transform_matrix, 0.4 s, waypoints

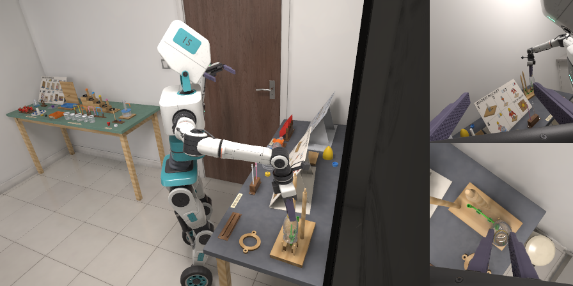R 434 -641 202, 18 -1 -98, -5 -100 0, 29. L 290 254 515, 44 -89 -10, -89 -43 -12, 128. Base. Camera 156 -1478 987, 2 88 -47, 99 -7 -9
right matrix: 0.983 -0.048 0.178 0.434 -0.046 -0.999 -0.013 -0.641 0.179 0.004 -0.984 0.202; gripper: 0.029
left matrix: -0.063 -0.894 0.443 0.290 -0.146 -0.431 -0.890 0.254 0.987 -0.121 -0.103 0.515; gripper: 0.128
base: 0.000 0.000 0.000

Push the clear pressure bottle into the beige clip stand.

right matrix: 0.982 -0.048 0.181 0.434 -0.046 -0.999 -0.013 -0.642 0.182 0.004 -0.983 0.172; gripper: 0.028
